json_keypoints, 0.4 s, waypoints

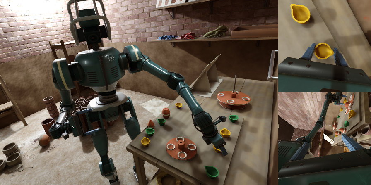R 234 -128 184, 19 98 11, 35 4 -93, 110. L 606 411 41, 13 44 -89, 97 -23 2, 59. Base. Camera 1008 -94 655, -86 28 -43, 37 92 -13
{"right": {"points": [211.4, -244.6, 170.7, 211.5, -129.9, 244.6, 257.4, -125.3, 123.1]}, "left": {"points": [590.8, 358.4, 147.4, 644.6, 402.2, 41.8, 567.5, 420.7, 40.0]}, "base": [0.0, 0.0, 0.000]}

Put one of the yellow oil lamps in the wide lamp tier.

{"left": {"points": [589.3, 359.3, 203.0, 639.9, 403.9, 97.3, 569.2, 420.9, 95.7]}}
